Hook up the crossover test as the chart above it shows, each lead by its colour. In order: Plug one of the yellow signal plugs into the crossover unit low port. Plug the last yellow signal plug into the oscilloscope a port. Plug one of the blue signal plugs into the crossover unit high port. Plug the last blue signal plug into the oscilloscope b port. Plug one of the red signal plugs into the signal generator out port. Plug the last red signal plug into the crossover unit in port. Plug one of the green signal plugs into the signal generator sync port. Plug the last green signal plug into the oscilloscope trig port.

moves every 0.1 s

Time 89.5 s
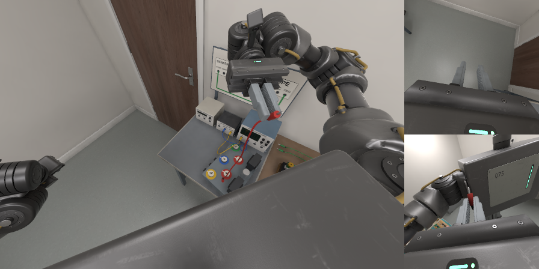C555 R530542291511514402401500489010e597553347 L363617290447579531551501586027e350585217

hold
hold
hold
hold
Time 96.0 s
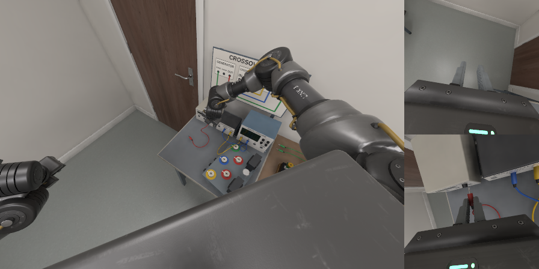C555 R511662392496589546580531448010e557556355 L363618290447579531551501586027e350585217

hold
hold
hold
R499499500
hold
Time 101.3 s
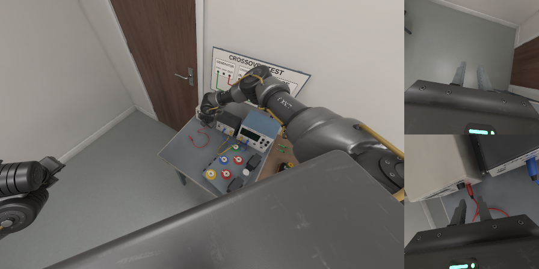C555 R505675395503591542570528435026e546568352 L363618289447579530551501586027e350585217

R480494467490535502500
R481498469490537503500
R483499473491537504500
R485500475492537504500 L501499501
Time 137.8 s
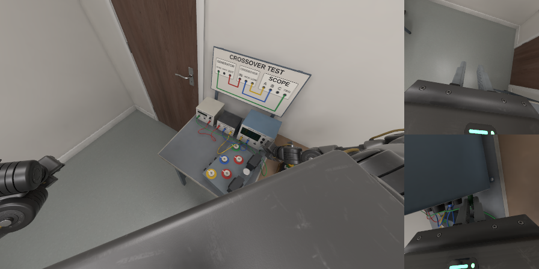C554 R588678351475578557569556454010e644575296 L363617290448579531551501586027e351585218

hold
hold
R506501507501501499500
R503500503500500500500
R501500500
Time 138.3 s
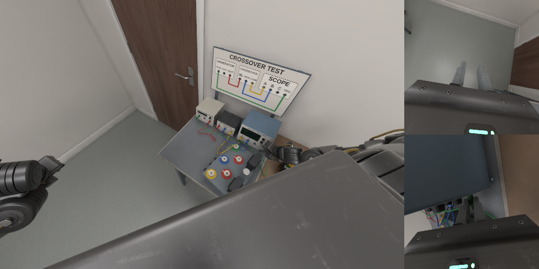C554 R588678351474578556569556454010e643575295 L363617290447579531551501586027e351584218

R500500498500501500500
R499500498
hold
hold
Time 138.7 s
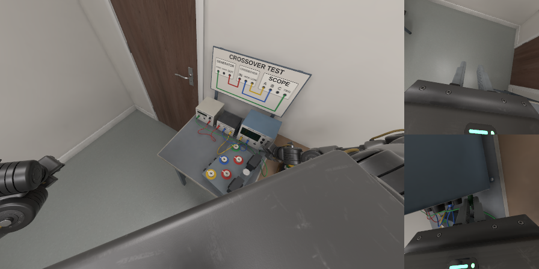C555 R587678350474578557569556454010e643575294 L363617290447579530551501586027e350584217

hold
R499500498499500500516
hold
hold
hold
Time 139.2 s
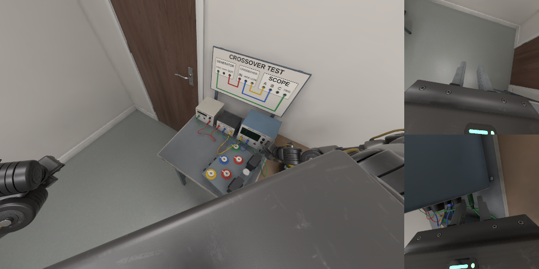C555 R587678350475579556569556453026e643575295 L363617290447579531551501586027e350584217

R500499498
R501492491501500501500
R500483482501499502500
R494471473502498506500
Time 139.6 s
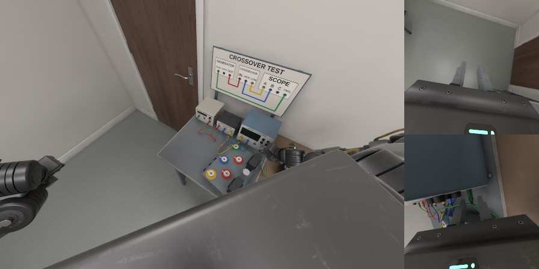C555 R587675346473578557568557454026e644571294 L363617290447579530551501586027e350584217

R489462468504498510500
R492452475507497514500
R499445487508497515500
R506443496510495515500
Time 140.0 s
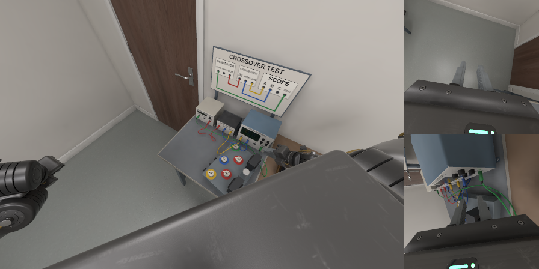C554 R585656336459568561559571461026e647557295 L363617290447579531551501586027e350584218

R509443500511494513500
R511441502512492511500
R511441502512490509500
R509447502511490507500
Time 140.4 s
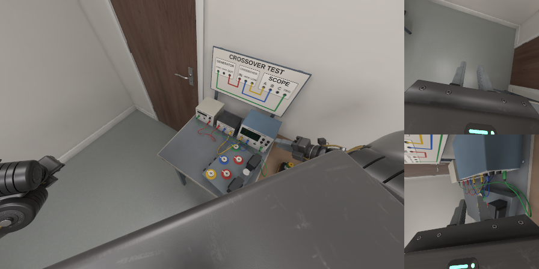C555 R589632336442550564550584479026e645539299 L363617290447579531551501586027e350584217

R507456502508492504500
R504466501505495503500
R502475501503497502500
R501486501
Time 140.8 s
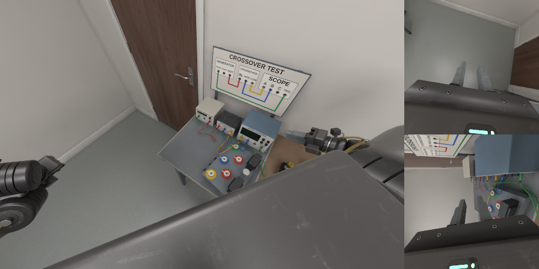C555 R591617337435543563547587490026e642527302 L363617290447579531551501586027e350584217

hold
hold
hold
hold
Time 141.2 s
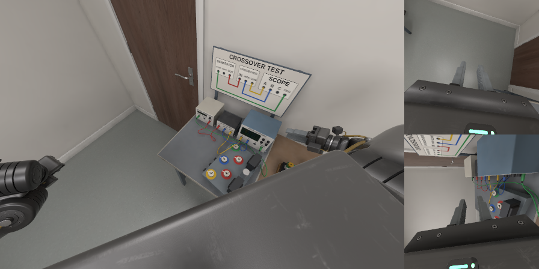C555 R591616337435542563547588490026e642527302 L363617290447579531551501586027e350584217

hold
hold
hold
hold
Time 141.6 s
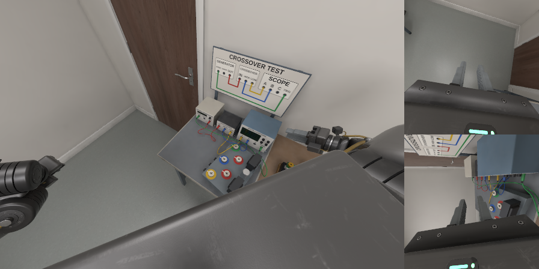C555 R591616337435542563547588490026e642527302 L363617290447579531551501586027e350584217

done
